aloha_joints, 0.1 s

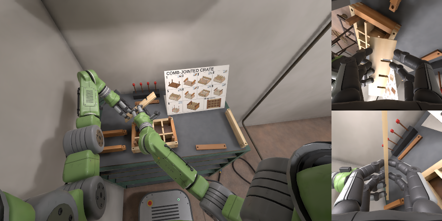R joints -44 -28 51 81 122 52 2, 546 85 208, 92 22 -32, -16 -55 -82, 2, tips 18 -9 146, 18 9 145, -18 9 146, -18 -9 146. L joints 10 20 56 23 152 149 -38, 565 157 178, -18 -55 -82, 87 29 -39, 47, tips 18 22 144, 18 -41 150, -18 -45 148, -18 14 148. Torso joints 834. Base. Head -6 54. Camera 106 -7 791, 58 -6 -81, -11 -99 0
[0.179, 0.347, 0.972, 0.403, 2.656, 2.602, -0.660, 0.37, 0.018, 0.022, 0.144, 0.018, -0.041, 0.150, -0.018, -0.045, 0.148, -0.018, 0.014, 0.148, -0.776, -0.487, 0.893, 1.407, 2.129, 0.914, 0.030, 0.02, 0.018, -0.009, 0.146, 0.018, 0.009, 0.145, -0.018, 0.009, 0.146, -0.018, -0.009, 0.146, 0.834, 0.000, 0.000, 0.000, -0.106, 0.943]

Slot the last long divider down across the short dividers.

[0.179, 0.346, 0.972, 0.404, 2.657, 2.602, -0.661, 0.26, 0.018, 0.024, 0.144, 0.018, -0.021, 0.147, -0.018, -0.018, 0.144, -0.018, -0.017, 0.128, -0.776, -0.488, 0.893, 1.408, 2.132, 0.912, 0.028, 0.00, 0.018, 0.004, 0.139, 0.018, -0.011, 0.135, -0.018, -0.014, 0.134, -0.018, 0.013, 0.134, 0.834, 0.000, 0.000, 0.000, -0.104, 0.943]
